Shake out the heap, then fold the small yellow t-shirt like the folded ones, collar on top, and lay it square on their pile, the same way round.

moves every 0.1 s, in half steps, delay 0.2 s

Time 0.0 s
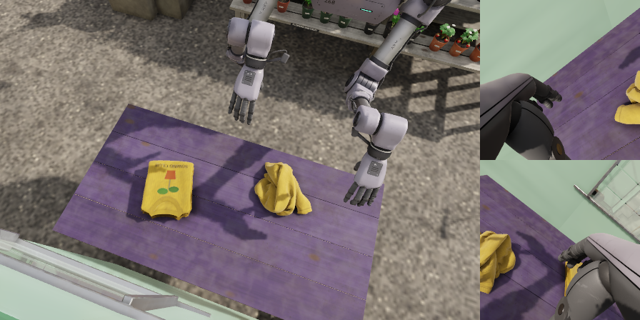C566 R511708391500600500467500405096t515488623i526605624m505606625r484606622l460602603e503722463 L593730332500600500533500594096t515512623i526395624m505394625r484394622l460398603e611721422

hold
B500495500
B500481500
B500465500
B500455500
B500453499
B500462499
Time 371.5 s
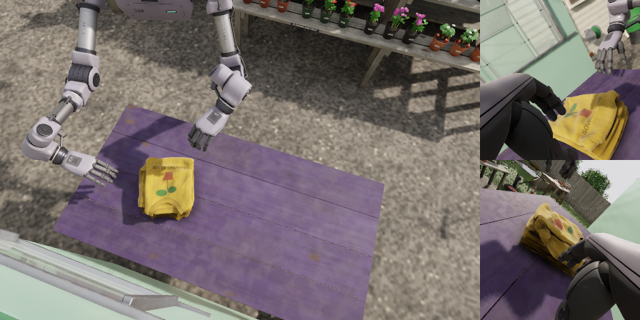C566 R373763355525596491594473478096t515488623i526605624m505606625r484606622l461599605e353733439 L467735376469593480559535573047t515484624i523422625m505422625r486422622l465422610e496754460

R501500498
hold
hold
hold
hold
hold
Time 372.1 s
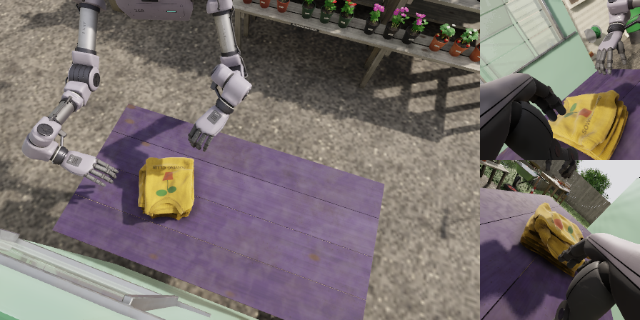C566 R373764355525596491594473478096t515488623i526605624m505606625r484606622l461600604e353733439 L467735376469593481559535573047t515484624i523422625m505422625r486422622l465422610e496754460

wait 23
Rt501500500
Rt515508503i501507497m500503500r500501500
Rt547537498i502520490m500516497r499508497l499504498
Rt559568480i503529482m500532489r498515494l498508495
Rt540588460i504531476m500533485r497529483l497515489
Rt498582454m500529481r497530479l497515487
Rm500515488l497515485
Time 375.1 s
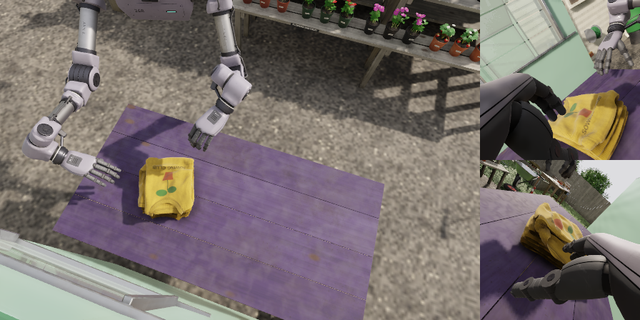C566 R373764355525596491594473478079t572535614i528628612m505631619r483618618l460605601e353733439 L467735376469593481559535573047t515484624i523422625m505422625r486422622l465422610e496754460

Rm500509492r499510491l498508491
Rt490507497i500501499
Rt494503499i500501499l499503496 L498500499t500499500i500501500m500501500r500502500
R498502499r500500499 L490500493499502497500t500496500i500504500m500504500r500504500l501503500
R496506498500498500500i500501498m500500499r500501499 L479500487498506495500t501491499m500502500l501504500
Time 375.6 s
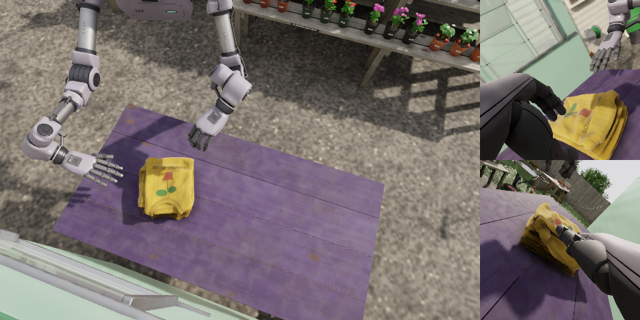C566 R373764355525596491594473478030t559603575i530642599m505654602r480645598l456619589e353733439 L467735376469593481559535573047t515484624i523422625m505422625r486422622l465422610e496754460

R494508498r500500499 L471502481499508493500t500500501i500501500r500501500l500499500
R494510500501498503500r500499500 L468504478499508491500t500501500i500500501r500501500l500501500
R496512500501498503500i500500499r500499501 L466504477498508490500t501489498i499507499m500504499
R496512498 L464504478498510490500t500499500i500501500m500501500l500499500
R496512498502498501500i500501499m500500501 L463506476498510490500t500496499i500503499m500501500l500501500
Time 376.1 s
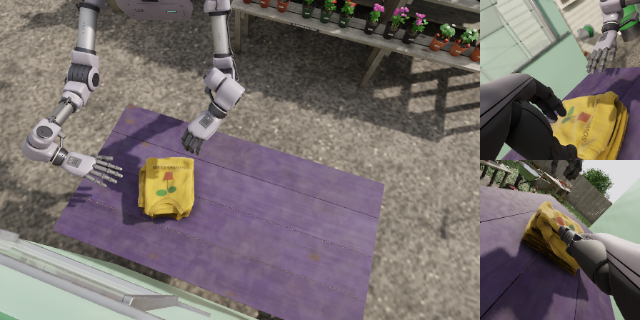C566 R372765355524597492594474479028t555604574i530641600m505653601r480644597l456620588e353732439 L461735372473594481565532569041t515481624i523425626m505425625r487426622l466424610e486753455

R496512498501498503500i500501499 L459506474496510490500t499506501i500497500
R496512498501496503500i500504495 L459508474497510488500
R496514498 L459508474497512488500
R496514498502498501500m500500499 L457510473497512488500
R498514499503498503500 L457510473497512488500
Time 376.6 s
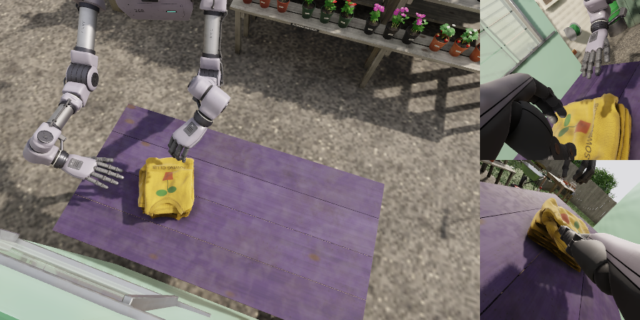C566 R371769354523597493595476481028t555604574i530640601m505654602r480645598l456620588e353730437 L450738365481596481575527560038t515479624i523427625m505426625r487427622l466425610e468747448

R498514499503498503500m500500499 L457512473497514488500
R499514497501496503500 L459512474495514487500
R499516497501496503500 L459514474495514485500
R499516497 L459514474497512486500
R501516498501498503500 L459514474497512488500
